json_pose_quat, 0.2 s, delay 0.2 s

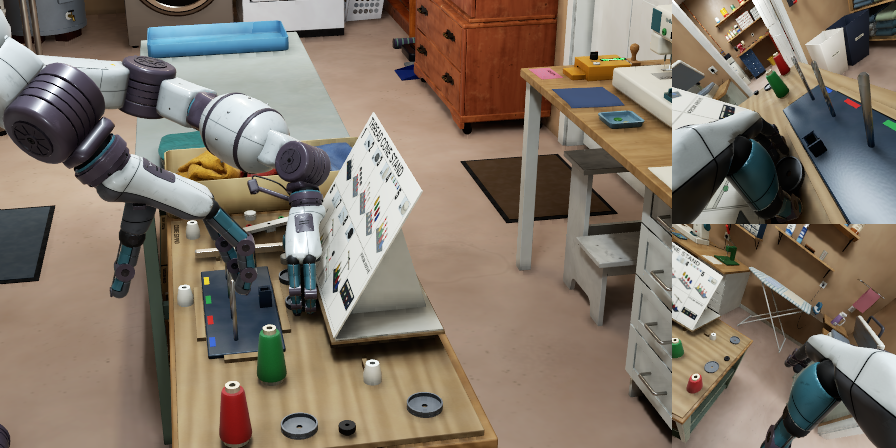R 537 -624 404, 0 0 -100, 100 0 0, 119, tips 21 -14 152, 30 130 154, 6 130 155. L 747 0 32, 1 -1 -100, 4 100 -1, 68, tips 21 -9 153, 34 -97 155, 9 -98 154. Base. Camera 563 -1747 971, 13 90 -41, 99 -15 -2
{"right": {"position": [0.537, -0.624, 0.404], "rotation": [0.000, 0.707, 0.707, 0.001], "gripper": 0.119, "thumb": [0.021, -0.014, 0.152], "index": [0.030, 0.130, 0.154], "middle": [0.006, 0.130, 0.155]}, "left": {"position": [0.747, 0.000, 0.032], "rotation": [0.004, 0.019, 1.000, -0.004], "gripper": 0.068, "thumb": [0.021, -0.009, 0.153], "index": [0.034, -0.097, 0.155], "middle": [0.009, -0.098, 0.154]}, "base": [0.000, 0.000, 0.000]}

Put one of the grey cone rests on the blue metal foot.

{"right": {"position": [0.538, -0.624, 0.404]}, "left": {"position": [0.747, 0.000, 0.027], "rotation": [0.003, 0.019, 1.000, -0.010], "gripper": 0.046, "thumb": [0.021, -0.015, 0.153], "index": [0.034, -0.089, 0.155], "middle": [0.009, -0.090, 0.154]}, "base": [0.000, 0.000, -0.001]}
